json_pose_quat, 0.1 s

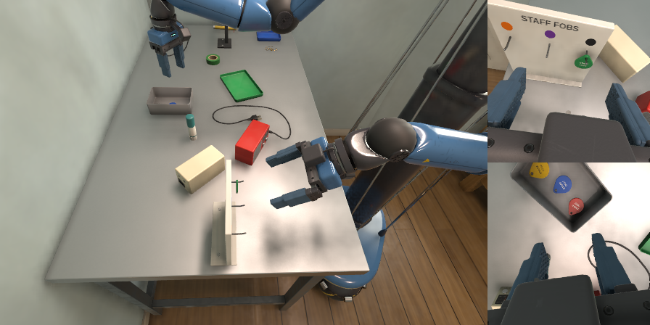R 535 -524 176, 0 0 -100, -90 -43 0, 52. L 513 -14 181, 71 -41 -57, -50 -86 0, 94. Base. Camera 738 192 615, -35 -51 -79, -85 53 4
{"right": {"position": [0.535, -0.524, 0.176], "rotation": [0.000, -0.846, 0.532, 0.001], "gripper": 0.052}, "left": {"position": [0.513, -0.014, 0.181], "rotation": [0.122, 0.856, -0.230, 0.446], "gripper": 0.094}, "base": [0.000, 0.000, 0.000]}

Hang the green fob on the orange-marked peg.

{"right": {"position": [0.535, -0.524, 0.156]}, "left": {"position": [0.513, -0.014, 0.161], "rotation": [0.122, 0.857, -0.230, 0.445]}}
